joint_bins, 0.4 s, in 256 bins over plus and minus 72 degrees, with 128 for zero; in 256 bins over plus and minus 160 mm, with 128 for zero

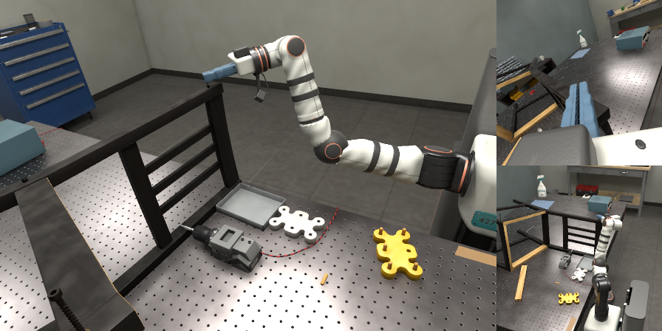R joints 109 64 67 15 -90 -13, 251 -701 355, 71 -69 -14, -71 -69 -12, 3. Torso joints 489. Camera 876 -182 627, -68 -47 -56, -51 86 -10

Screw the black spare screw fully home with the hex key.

132 128 125 130 127 125 0 128
